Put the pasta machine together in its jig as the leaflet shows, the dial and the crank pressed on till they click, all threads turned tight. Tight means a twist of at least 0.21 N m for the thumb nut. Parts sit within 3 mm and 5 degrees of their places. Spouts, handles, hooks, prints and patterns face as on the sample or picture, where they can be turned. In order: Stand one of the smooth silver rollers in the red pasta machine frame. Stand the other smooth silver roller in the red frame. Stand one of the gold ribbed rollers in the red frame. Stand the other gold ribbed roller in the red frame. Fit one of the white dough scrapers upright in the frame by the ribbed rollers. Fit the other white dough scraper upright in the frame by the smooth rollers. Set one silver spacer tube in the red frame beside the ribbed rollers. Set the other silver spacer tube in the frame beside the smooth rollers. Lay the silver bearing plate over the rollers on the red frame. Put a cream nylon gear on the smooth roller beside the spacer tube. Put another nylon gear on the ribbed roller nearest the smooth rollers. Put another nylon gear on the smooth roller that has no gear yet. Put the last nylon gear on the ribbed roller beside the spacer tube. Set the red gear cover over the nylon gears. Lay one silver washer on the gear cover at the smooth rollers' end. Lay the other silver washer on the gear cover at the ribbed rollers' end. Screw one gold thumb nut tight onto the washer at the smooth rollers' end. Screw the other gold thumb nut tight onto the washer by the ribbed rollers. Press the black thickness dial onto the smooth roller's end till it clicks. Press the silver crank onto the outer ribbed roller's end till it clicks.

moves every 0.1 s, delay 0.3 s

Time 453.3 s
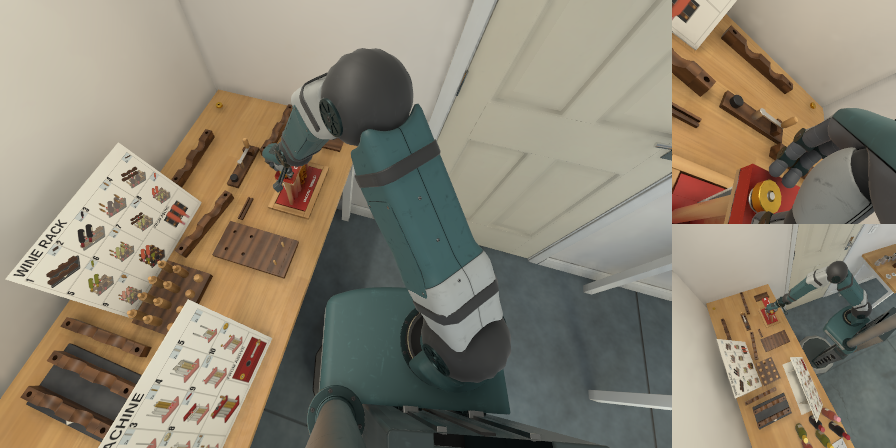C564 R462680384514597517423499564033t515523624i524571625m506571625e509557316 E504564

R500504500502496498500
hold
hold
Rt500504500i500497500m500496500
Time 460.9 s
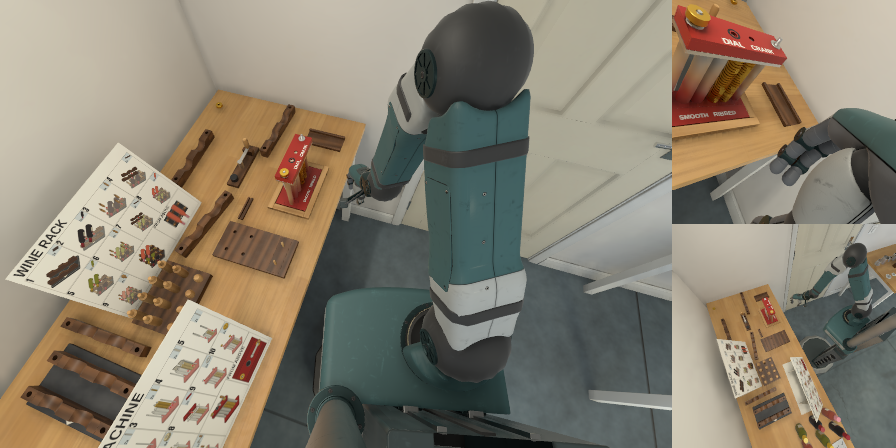C564 R518683365500600500478500598040t515519624i524574626m507574626e533546315 E504564

hold
hold
hold
hold
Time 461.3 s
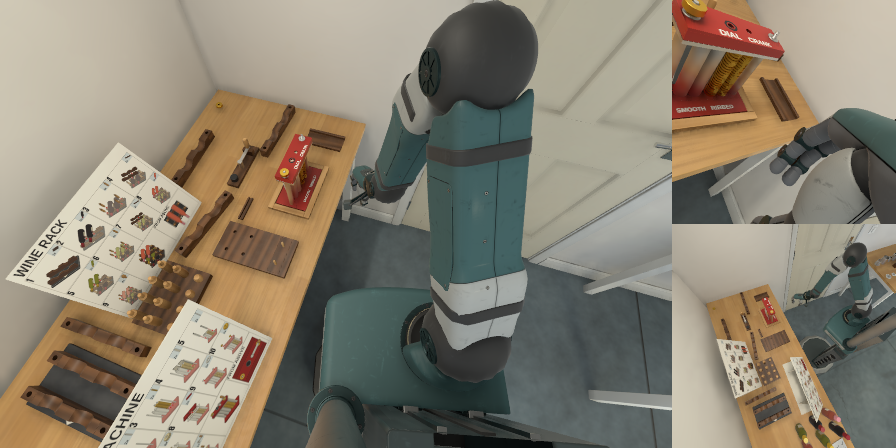C564 R519683365500600500478500598040t515519624i524574626m507574626e534546315 E504564

R501500500
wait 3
B502500501
B510500502
B521500503
B532500504
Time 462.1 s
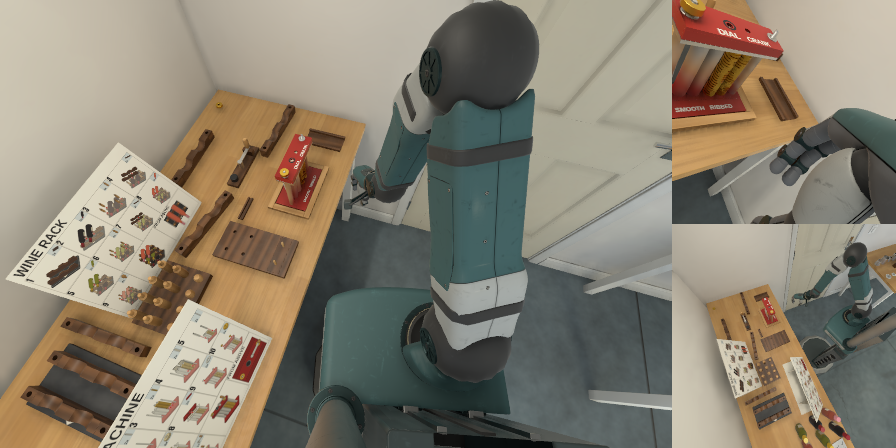C564 R519683365500600500478500598040t515519624i524574626m507574626e534546315 E504564

B542500506
B551500507
B559500508
B564501509
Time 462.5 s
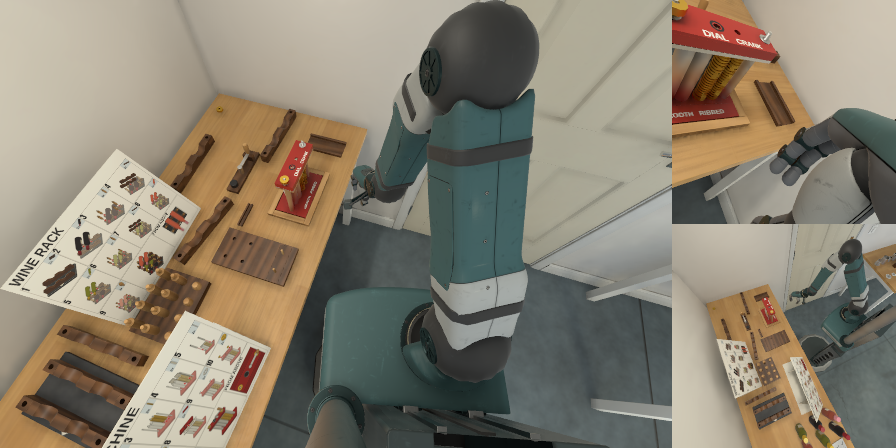C564 R519683365500600500478500598040t515519624i524574626m507574626e534546315 E504564

B569501511
B571501510
B571501508
B569501509
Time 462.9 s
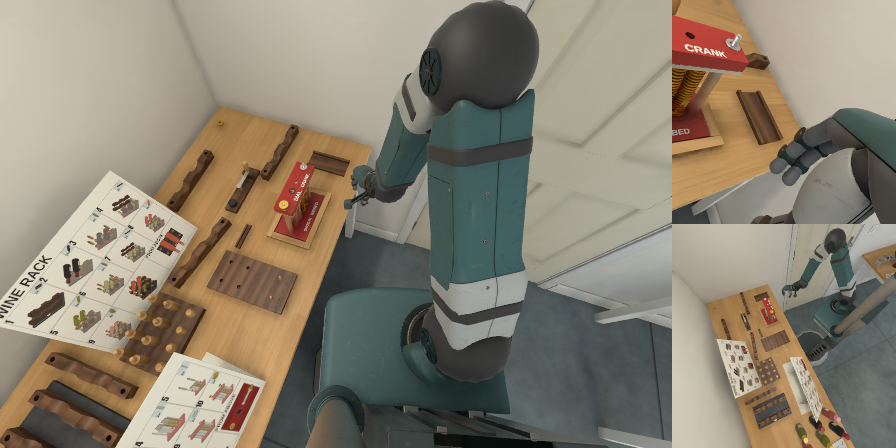C564 R519683365500600500478500598040t515519624i524574626m507574626e534546315 E504564

B565500508
B560500507
B554500508
B546500508
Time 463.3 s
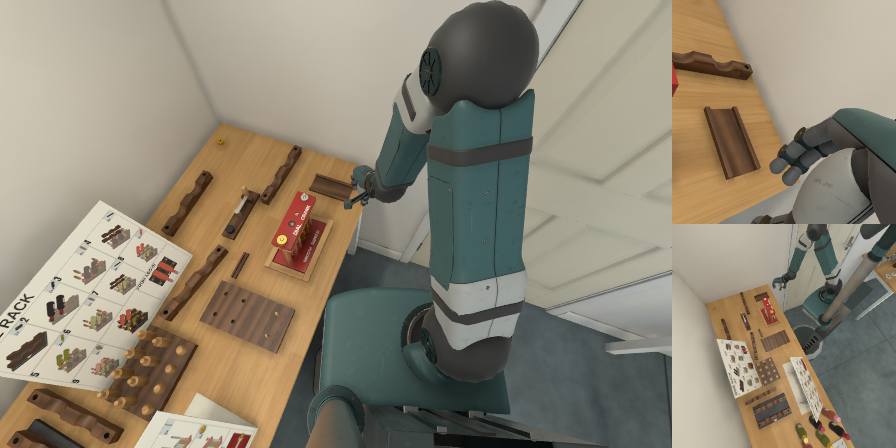C564 R519683365500600500478500598040t515519624i524574626m507574626e534546314 E504564

B536500506
B524500504
B513500502
B505500502
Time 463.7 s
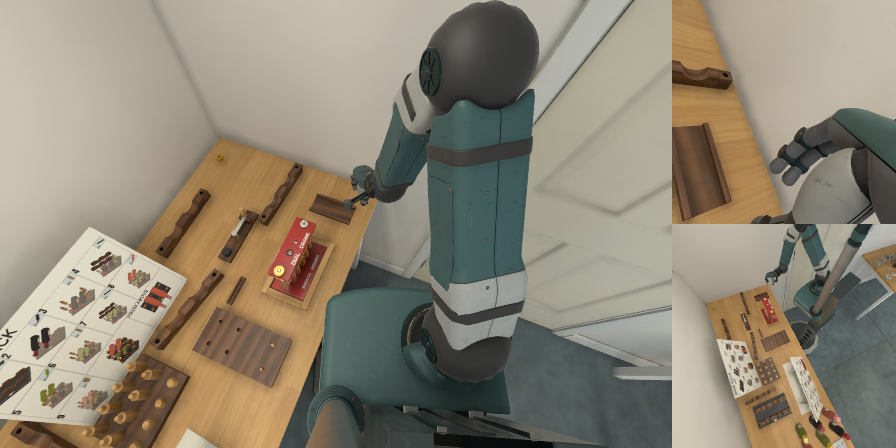C564 R519684365500600500478500598040t515519624i524574626m507574626e534546314 E504564

B502500508
R500500500 B504500517
B507500528
R499500501 B510500537
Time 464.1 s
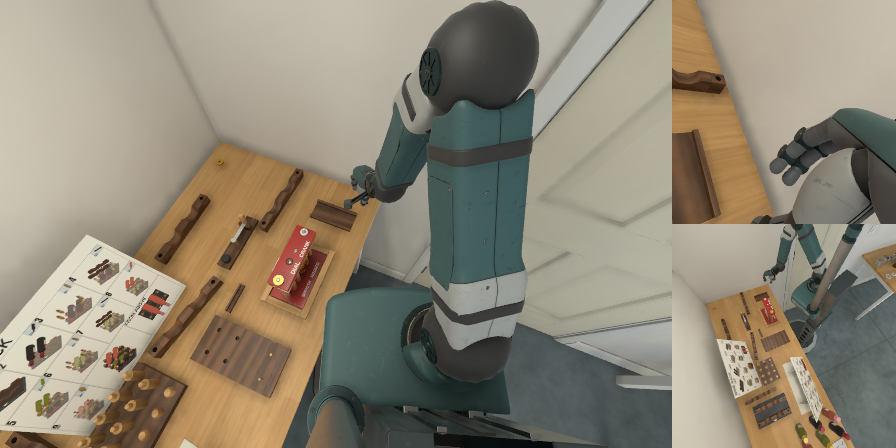C564 R519683365500600500478500598040t515519624i524574626m507574626e534546315 E504564

B512501546
B514501553
B516501560
B518501566
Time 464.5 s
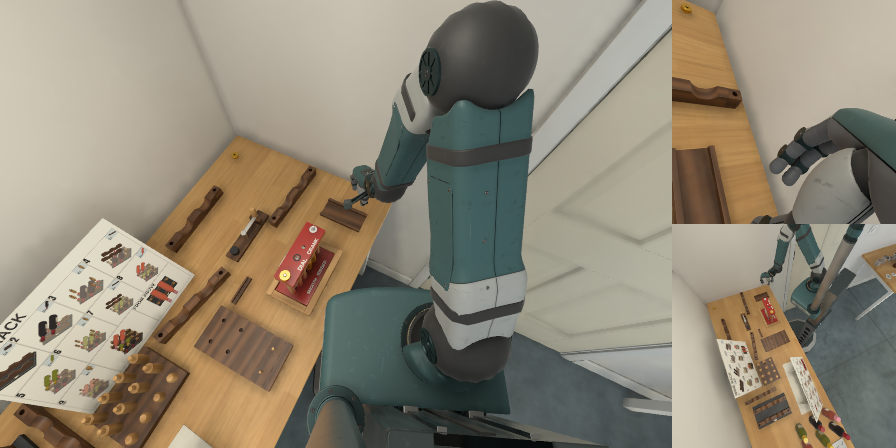C564 R518683365500600500478500598040t515519624i524574626m507574626e534546315 E504564

R499500500 B520501572
B521502577
B522502581
B522502584
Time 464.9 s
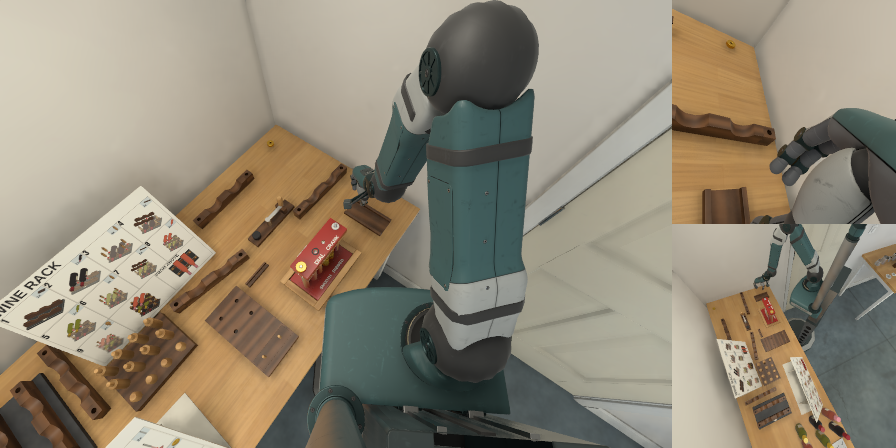C564 R518683365500600500478500598040t515519624i524574626m507574626e533546315 E504564

B523502584
B523502586
B523502585
B522502585
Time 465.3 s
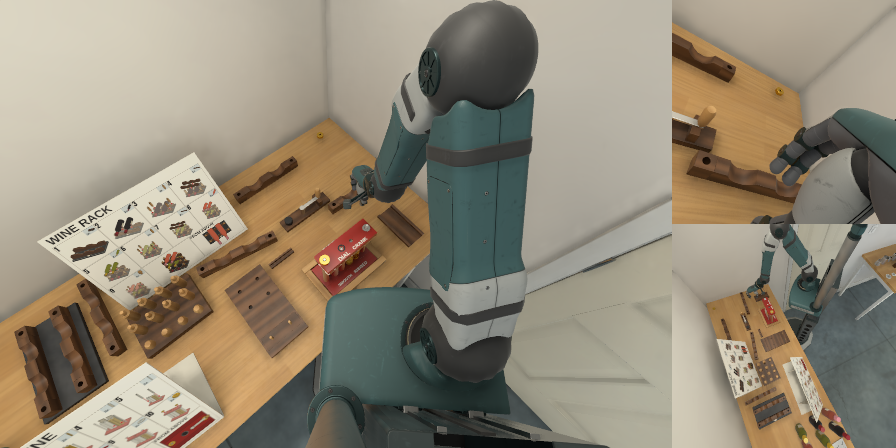C564 R518683365500600500478500598040t515519624i524574626m507574626e533546315 E504564

B522502582
B521502578
B520502573
B518502567
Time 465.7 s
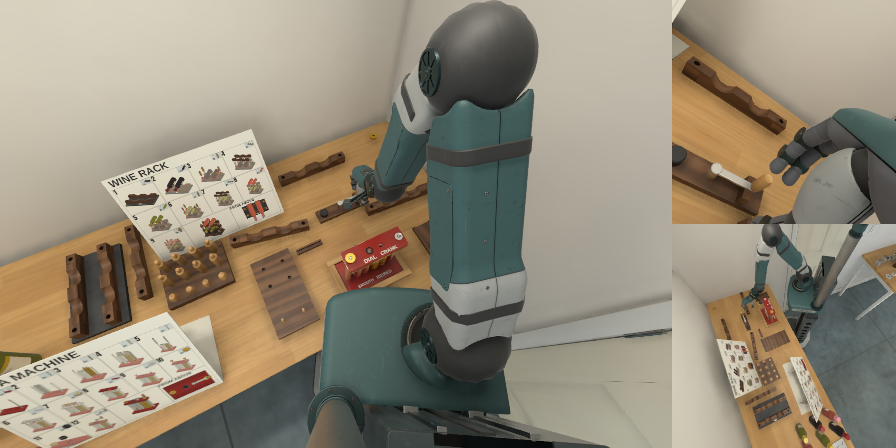C564 R518683365500600500478500598040t515519624i524574626m507574626e534546314 E504564

B516502560
B514501554
R501500500 B512501546
B510501538
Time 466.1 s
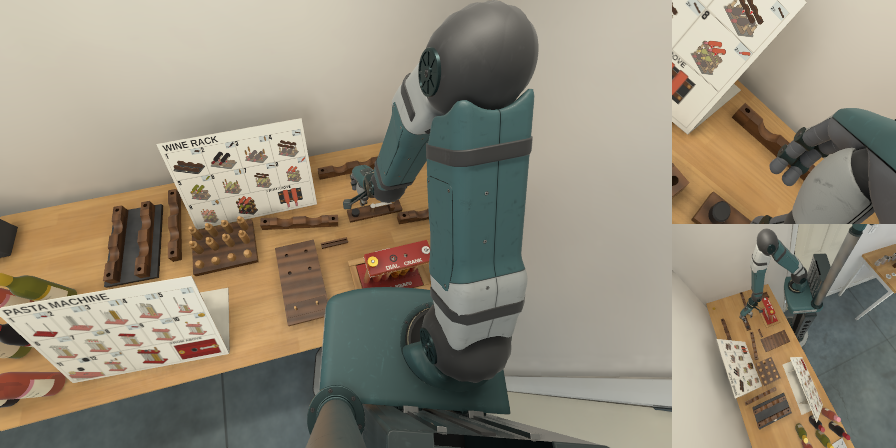C564 R518683365500600500478500598040t515519624i524574626m507574626e534546314 E504564

B508501529
B506501521
B503501511
R501500500
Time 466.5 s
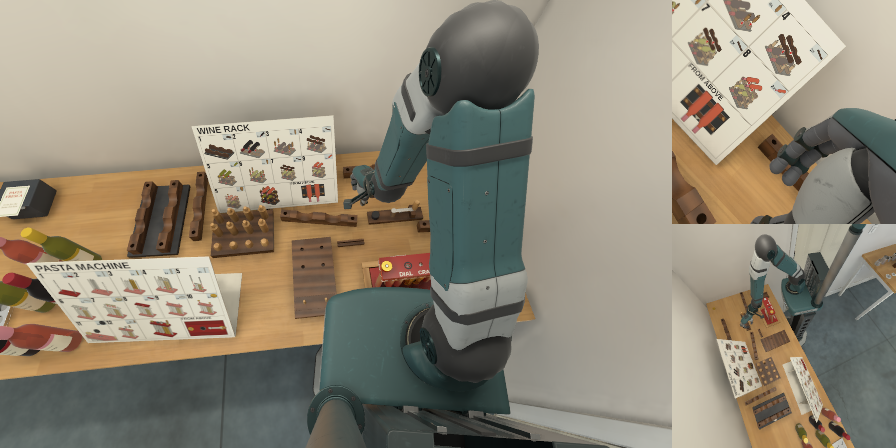C564 R519683365500600500478500598040t515519624i524574626m507574626e534546314 E504564

hold
hold
hold
R504496503500501500500 B500500500
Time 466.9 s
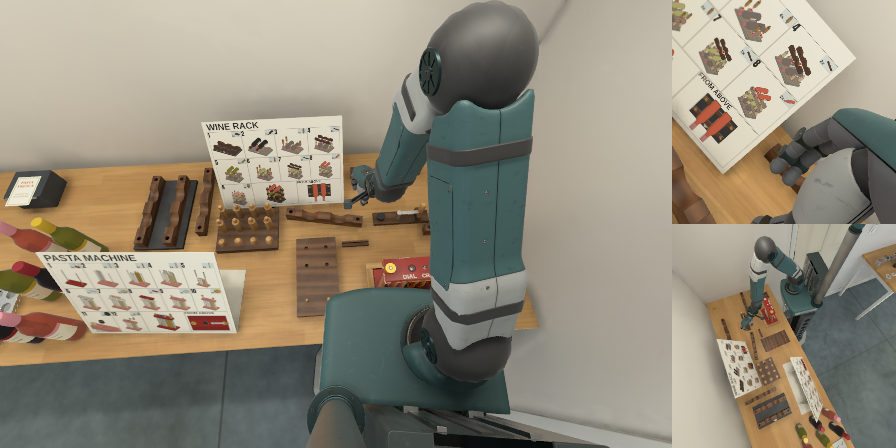C564 R519683365500600500478500598040t515519624i524574626m507574626e534546315 E504564

R509494506500503500500
R517497513500505500500
R525504519500507500500
R534510525500509500500
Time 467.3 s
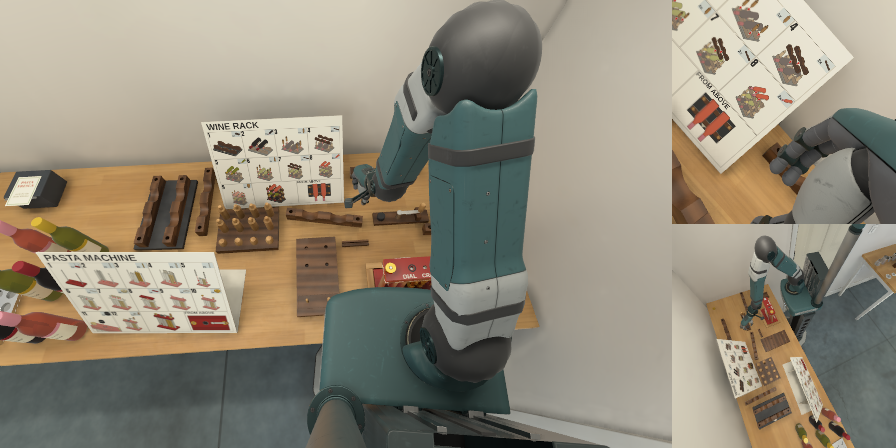C564 R520682366500600500480500598040t515519624i524574626m507574626e535545314 E504564

R540512530500511500500
R543512532500511500500
R545512532500511500500
R545513532500510500500
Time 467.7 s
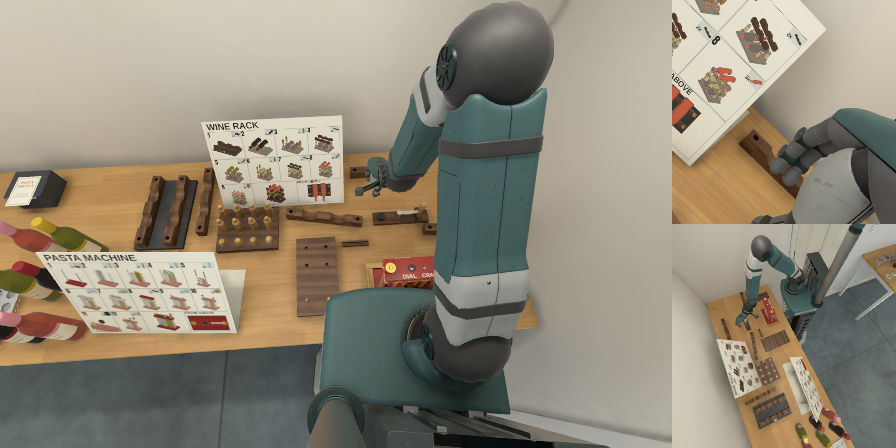C564 R533685376500600500492500600040t515519624i524574626m507574626e541549319 E504564

R545513532501509500500
R545512532501509499500
R546512531501509500500
R546513531500508500500
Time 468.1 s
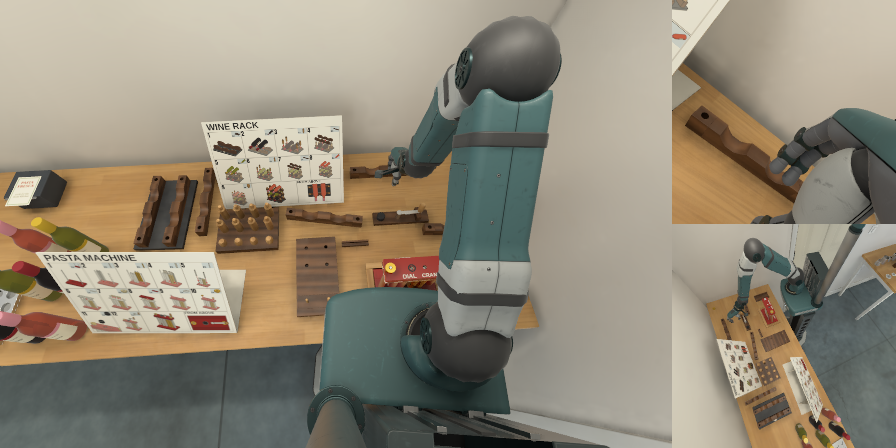C564 R550690389500600500507501600040t515519624i524574626m507574626e550557326 E504564

R546513530500508499500
R546513530501507499500
R546513529501507500500
R545513529500507500500
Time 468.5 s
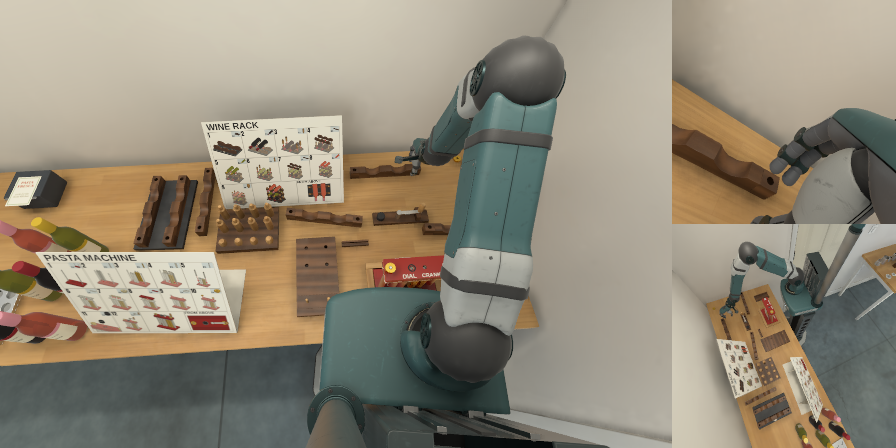C564 R568696402500600499519501598040t515519624i524574626m507574626e559566332 E504564

R545513528500506500500
R546513528501506499500
R546513528501506499500
R546514528501506500500
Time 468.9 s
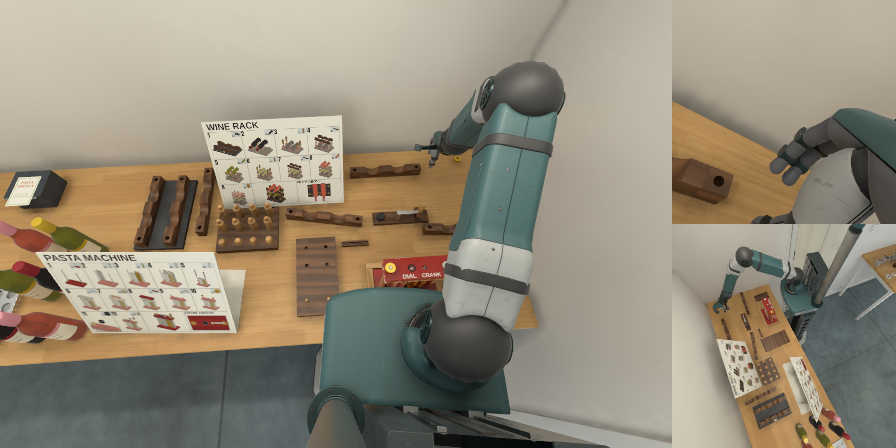C564 R587701414500600499529501596040t515519624i524574626m507574626e568577336 E504564

R545514528501505500500
R542512525501505499500
R536511522501504499500
R525512515
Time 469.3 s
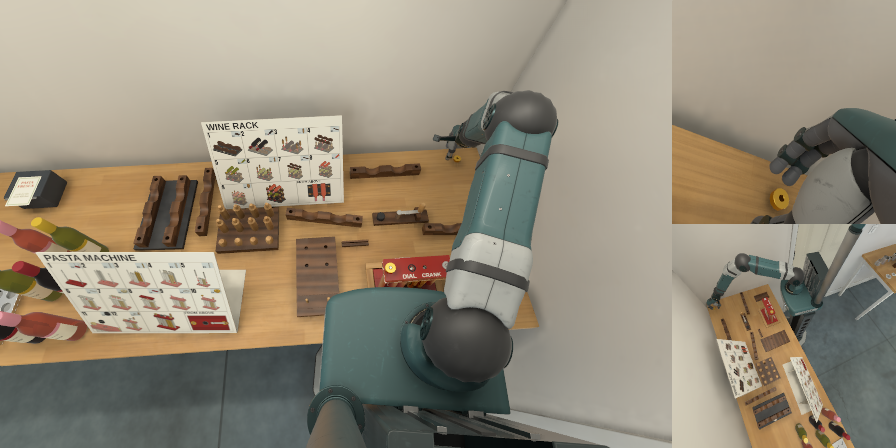C564 R605707426500600499536501593040t515519624i524574626m507574626e576593339 E504564

R515513509
R507509504501501500500
R502503501
hold
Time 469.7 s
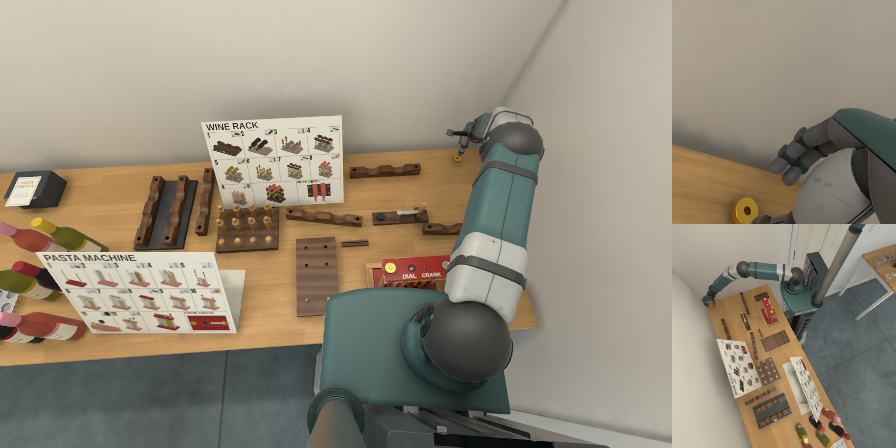C564 R616712432500600500540500592040t515519624i524574626m507574626e580608339 E504564

hold
hold
R501510500
R501520500
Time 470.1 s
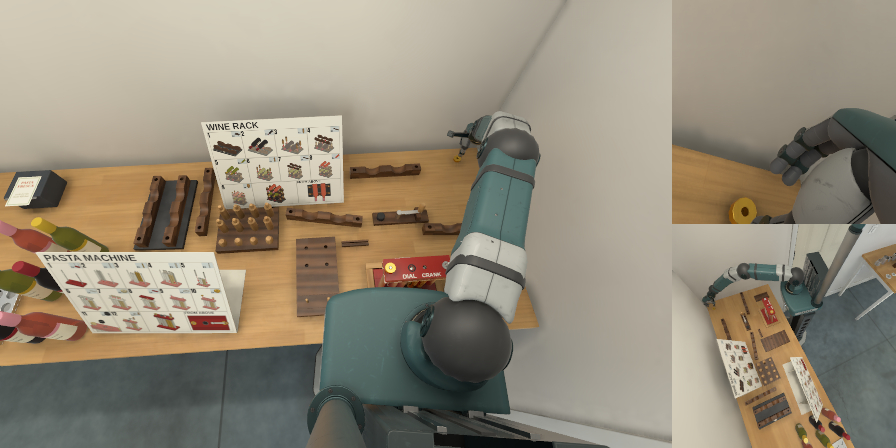C564 R617713433500600500541500591040t515519624i524574626m507574626e580609339 E504564

R501528500
R501528500500500500500
R500524500
R500518500
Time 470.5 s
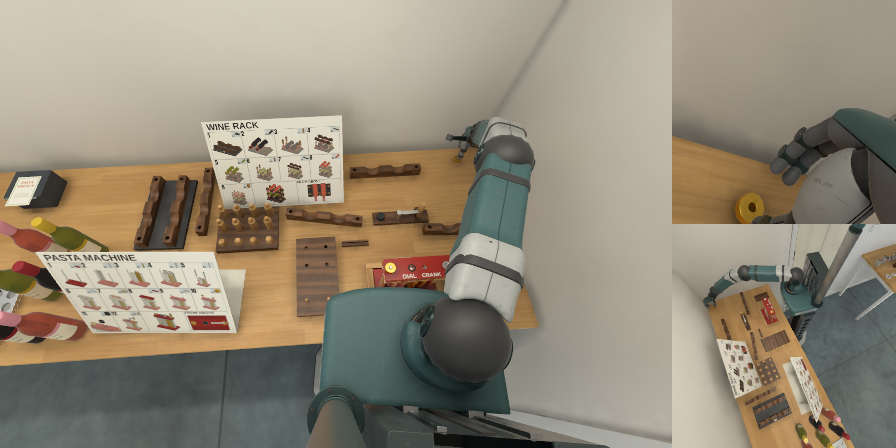C564 R617720433500600500541500591040t515519624i524574626m507574626e580616339 E504564

hold
R500503499
hold
R500500500
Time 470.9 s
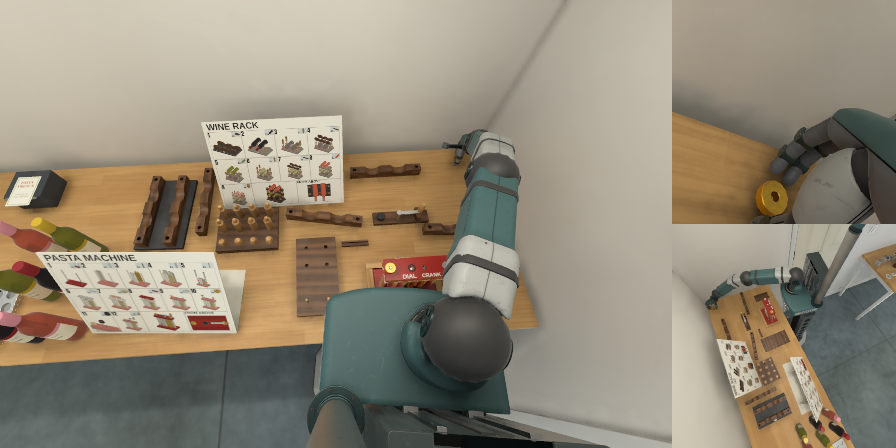C564 R617728433500600500541500591040t515519624i524574626m507574626e580626338 E504564

hold
hold
Rt500505500i500493499m499494499
hold
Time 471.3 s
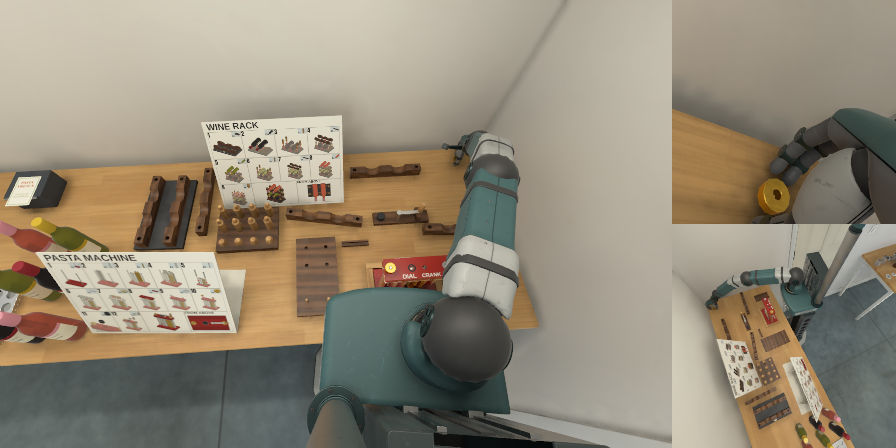C564 R617727433500600500541500591040t515519624i524574626m507574626e580626338 E504564

Rt500505500i499494500m500495500
Rt500504500i499496500m500496500
Rt500504500i500496500m500496500
Rt500504500i500495500m500495500
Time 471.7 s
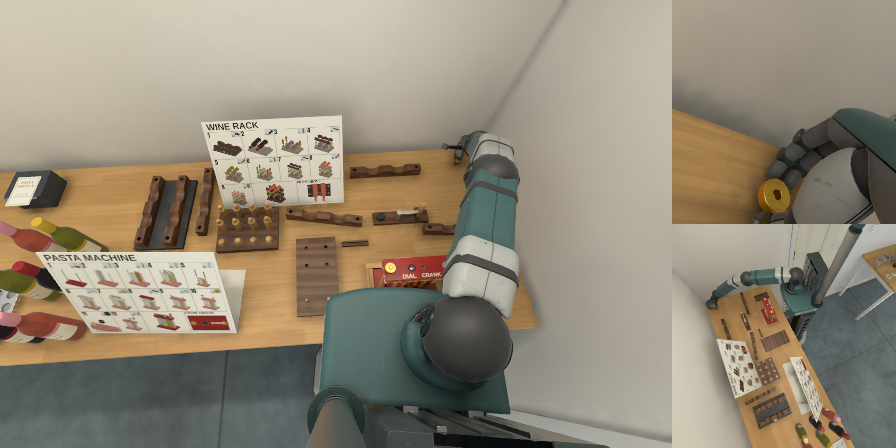C564 R617727433500600500541500591029t515524624i524568625m506568625e580626338 E504564

Rt500504500i500495500m500496500
Rt500499500i500501500m500495500
Rt501505499i500498499m500499499
Rt501511497i499496498m500498498
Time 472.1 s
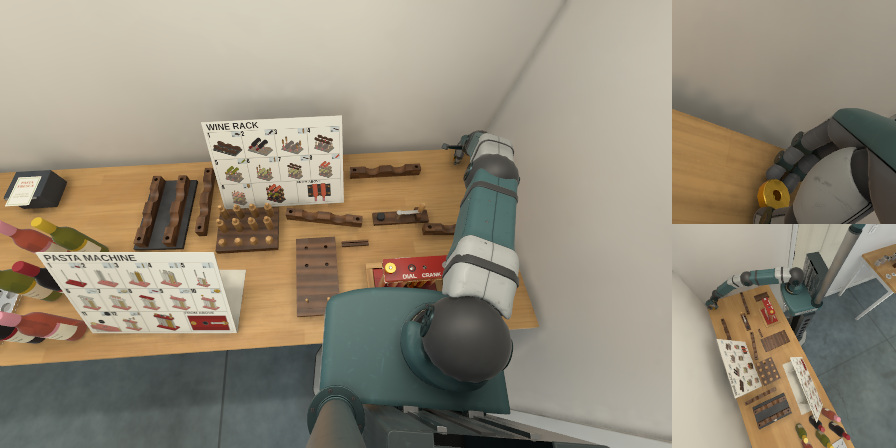C564 R617727433500600500541500591022t515527625i524564626m506564625e580626338 E504564

hold
R500497500m500497499
R500494500i499494499m500496499
R500489500
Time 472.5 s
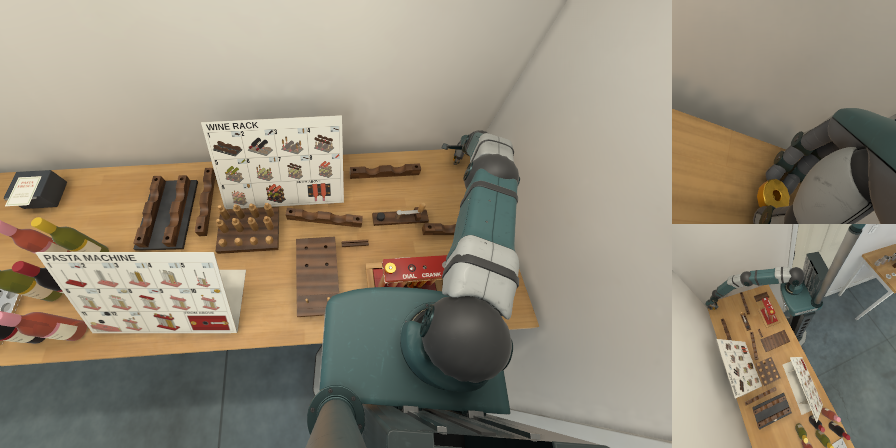C564 R617727433500600500541500591021t515528624i524564625m506564625e580626338 E504564

R500487500m500495498
R500484501t501509498
R500486500t501510498
R500491499
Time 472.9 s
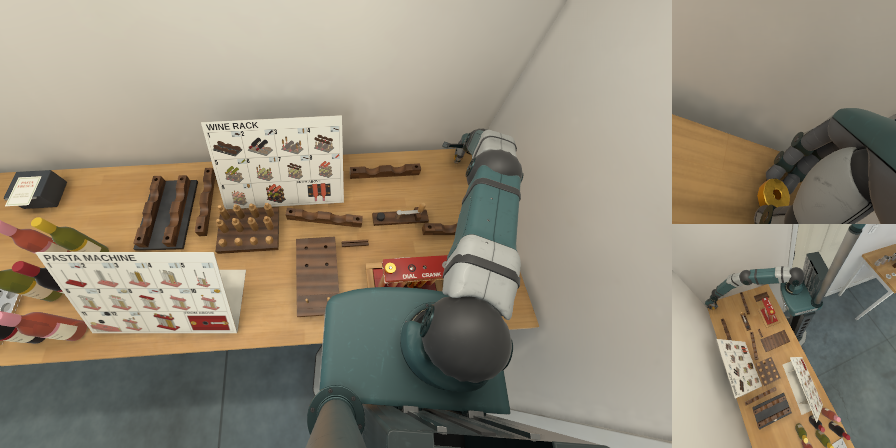C564 R617724433500600500541500591020t515528624i524564626m506563625e580621339 E504564

hold
R500500500t501511497i499494498
hold
hold
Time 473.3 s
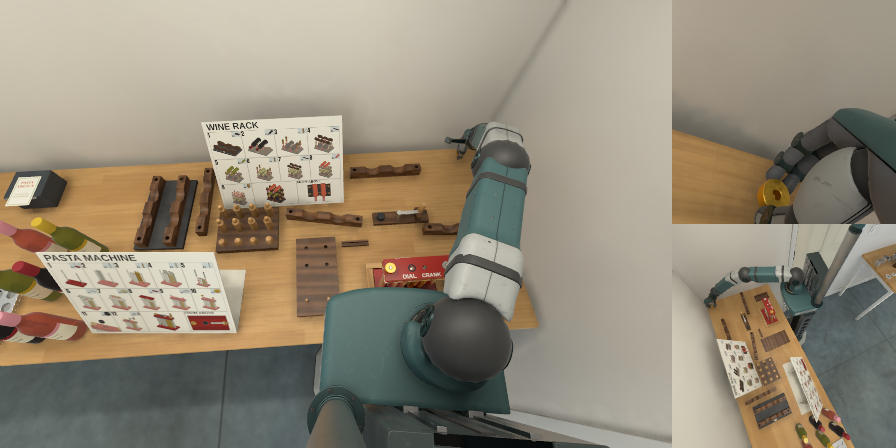C564 R617720433500600500541500591020t515528624i524564626m507563625e580616339 E504564

hold
R497488499t501512497i499493498
R493477496500499500500m500495498
R481472490500497500500
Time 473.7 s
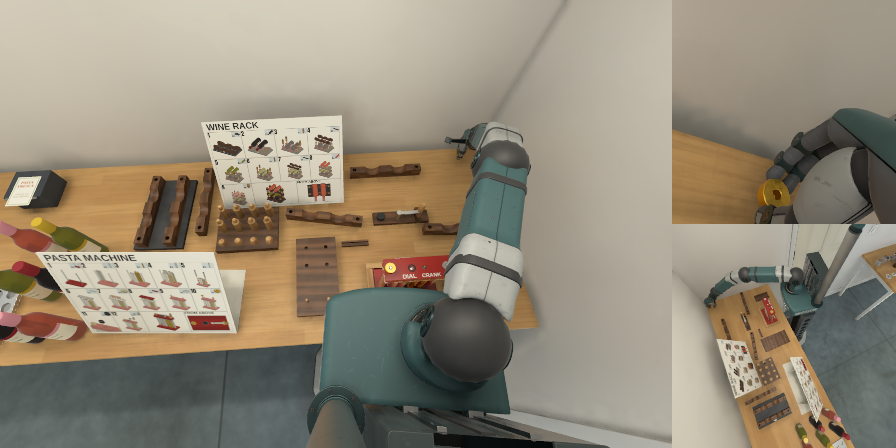C564 R617720433500600500541500591020t515528624i524564625m507563625e580617339 E504564

R468477483499496500500
R457481479499495500500
R451483477500494500500
R449484475500494500500
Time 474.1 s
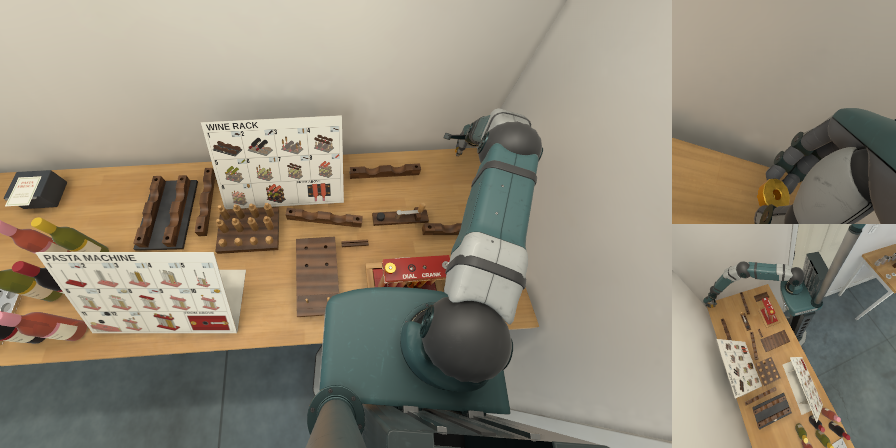C564 R610711429500600500538500593020t515528624i524564625m507563625e577600339 E504564

R448484474499493500500
R447485475499493500500
R447485475499492501500
R447485474499492501500
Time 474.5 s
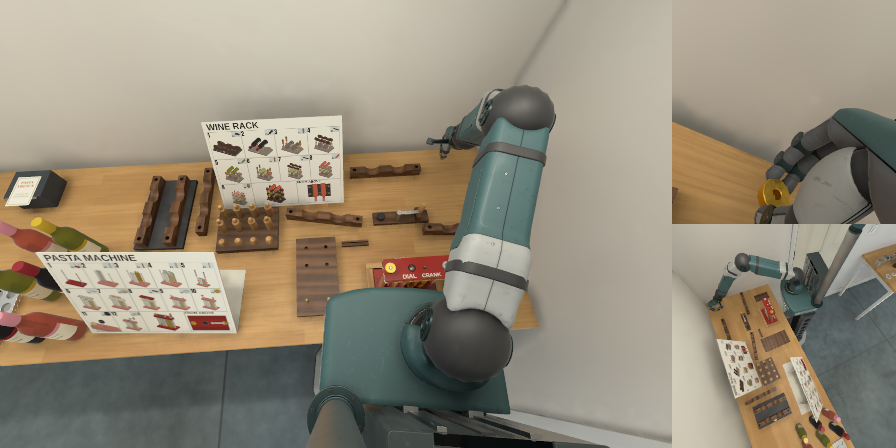C564 R590704419500600501529499596020t515528624i524564625m507563625e569582338 E504564

R448485474499492500500
R448485473500491500500
R448485472500491500500
R448485471499491501500
